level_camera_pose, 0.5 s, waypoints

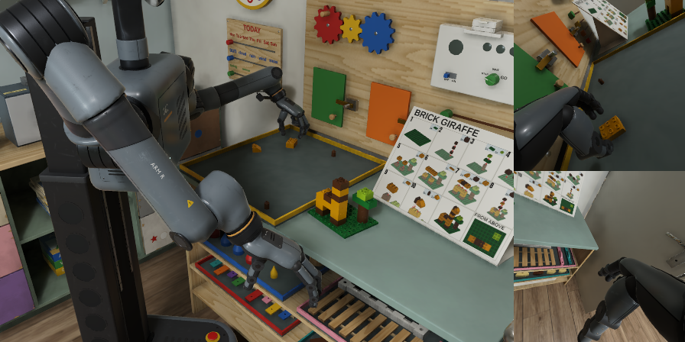R 36 593 673, 0 100 0, 99 0 -12, 96, tips 17 -13 122, 29 106 123, 6 107 125, -18 107 121. L 124 710 1653, 1 100 -3, -93 2 36, 51, tips 17 -13 123, 27 -80 125, 6 -80 124, -13 -40 67. Base. Camera 1464, -1 47 89, 100 1 0
R509648418500600500599500488096t500500500i500500500m500500500r500500500 L531677663501600497407502536051t500500500i500500500m500500500r500500500 B500500500

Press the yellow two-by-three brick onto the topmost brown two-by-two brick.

L531679663501600499407502536049t500497500i500503500m500502500r500500499
